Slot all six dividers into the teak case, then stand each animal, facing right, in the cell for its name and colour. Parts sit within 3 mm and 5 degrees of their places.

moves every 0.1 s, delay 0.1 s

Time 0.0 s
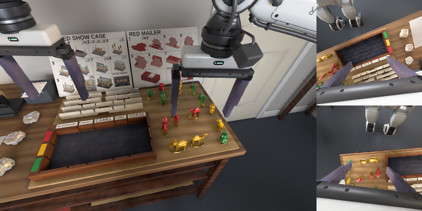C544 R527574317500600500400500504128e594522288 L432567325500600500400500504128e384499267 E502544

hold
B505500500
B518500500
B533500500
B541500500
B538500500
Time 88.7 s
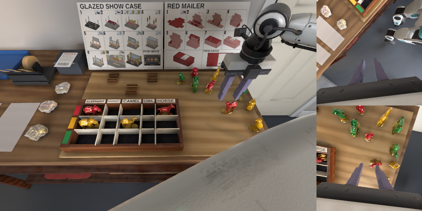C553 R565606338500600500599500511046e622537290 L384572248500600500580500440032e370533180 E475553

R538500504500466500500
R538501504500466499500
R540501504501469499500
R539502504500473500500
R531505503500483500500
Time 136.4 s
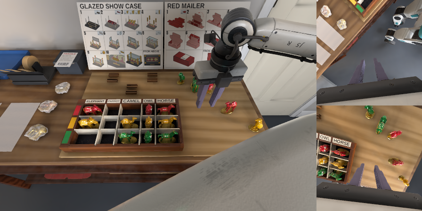C553 R542605329500600500600500505037e611542304 L384572248500600500580500440032e370533181 E475553

R525500508500535500500
R526500508500535499500
R526500507500535499500
R525500507500535500500
R525500508500535500500
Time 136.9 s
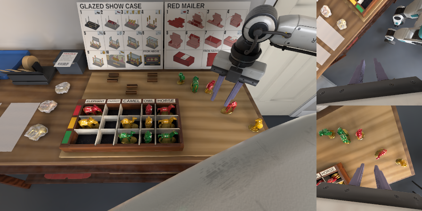C553 R556605333500600500581500442037e619538295 L384572248500600500580500440032e370533181 E475553

R526500508500535500500
R527501508500534500500
R528502508500532500500
R524506507500521500500
R518508506500509500500
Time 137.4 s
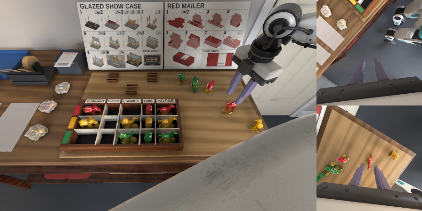C553 R570606338500600500532500405037e624534286 L384572248500600500580500440032e370533181 E475553

R510506504500503499500
hold
hold
hold
R499512499
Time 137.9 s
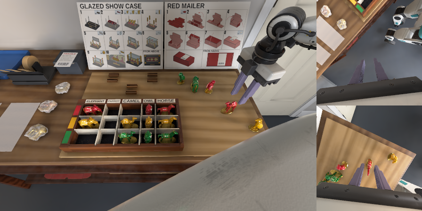C553 R574608339500600500527500404037e625533284 L384572248500600500580500440032e370533181 E475553

R499523499500501500500
R499524500
R499519500500500500463
R499511499
R500503500
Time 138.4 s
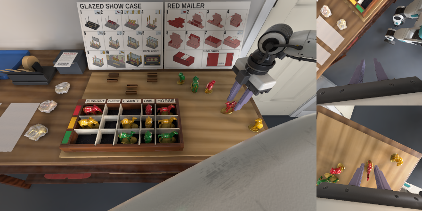C553 R573618338501600499527499404037e624534286 L384572248500600500580500440032e370533181 E475553

hold
hold
hold
R500497500
R500487500
R499473500
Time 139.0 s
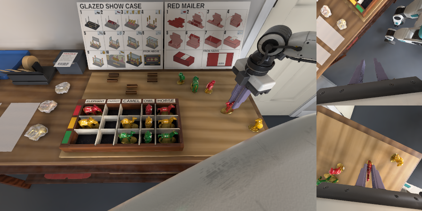C553 R574618339501600500527499404016e624534286 L384572248500600500580500440032e370533181 E475553

R496458500
R491450499500497500500
R474463498500486500500
R457482497499475500500
R453494497499467500500e480511533
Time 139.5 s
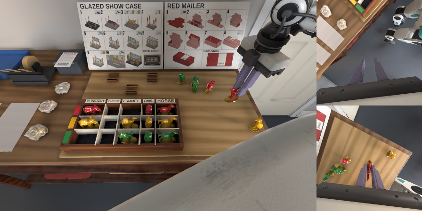C553 R568598338500600501535501406016e623534288 L384572249500600500580500440032e370533181 E475553

R457499497500464500500e480507529
R459500497500464501500e478507527
R459501498500464501500e475510527
R459500498500464501500e472507527
R459500497500464500500
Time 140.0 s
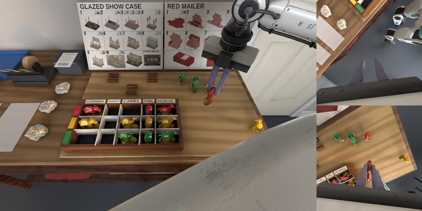C553 R544597337500600500585500448016e611540304 L384572248500600500580500440032e370533181 E475553

R459500497500464500500
R459501498500464501500
R460500498500463501500
R460500497501463501500
R459500497501464501500
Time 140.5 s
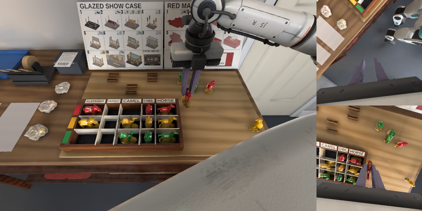C553 R522596336500600500599500515016e593543318 L384572248500600500580500440032e370533181 E475553

R459500497500464500500
R460500497500464500500
R460500498500464501500
R459500498500463501500
R459500497500463500500
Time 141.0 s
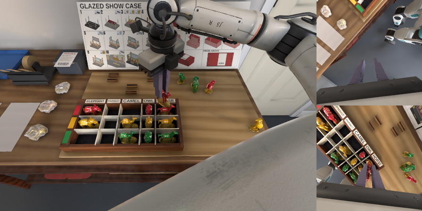C553 R499596334500600500566500575016e572544326 L384572248500600500580500440032e370533181 E475553

R459500497501464501500
R458501498501465501500
R456509498500472501500
R457517497500481501500
R474522498500491500500
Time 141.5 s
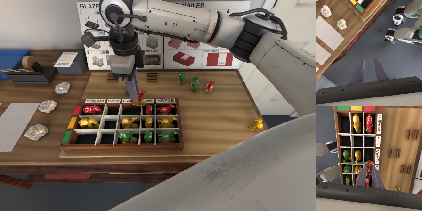C553 R476598333500600500508500600016e549543327 L384572248500600500580500440032e370533181 E475553

R492521500501497501500
R500513500
R501504500
hold
hold
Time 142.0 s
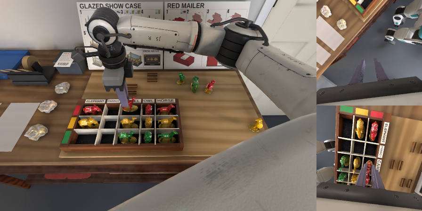C553 R469606333499600501499499600016e544547326 L384572248500600500580500440032e370533181 E475553

R500508499500501499500
R500516499500502499500
R500520499
R500518500
R501514500
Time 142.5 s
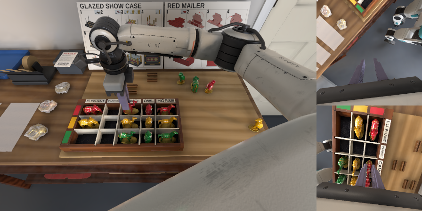C553 R469612332500600500501500600016e544549326 L384572248500600500580500440032e370533181 E475553

R500509500500500500510
R500505500500500500509
hold
hold
hold
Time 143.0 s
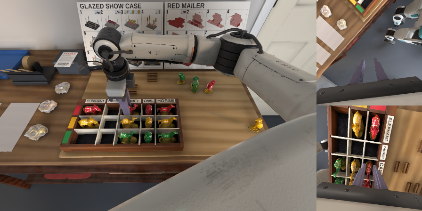C553 R469616332500600500501500600026e544551325 L384572248500600500580500440032e370533181 E475553

hold
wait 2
R500488500
R502477501
R514474508500497500500
R528477515499491500520
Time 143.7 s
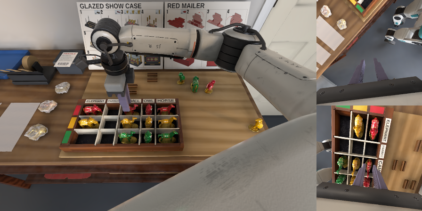C553 R470610333500600500500500600025e544549326 L384572248500600500580500440032e370533181 E475553

R539486521499481500500
R545495524500472500500
R548500525500468500500
R548500526500467500500
R548500526500467499500
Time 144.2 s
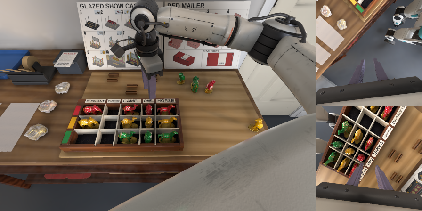C553 R493605345500600500457500590045e564545327 L384572248500600500580500440032e370533181 E475553

R548500526500467499500
R548500525500467499500
R548501525500467500500
R548501526500466500500
R547500526500467499500
